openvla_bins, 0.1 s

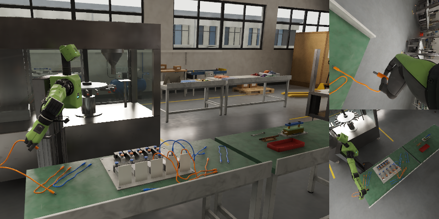R -623 175 1243, -57 61 55, -15 58 -80, 0, tips 19 37 105, 19 57 107, 7 45 63, -10 43 56. Base. Camera 1629, 1 -97 -24

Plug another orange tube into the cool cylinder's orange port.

128 128 128 128 128 128 0 128 128 128 128 128 128 128 128 128 128 128 128 128 128 128
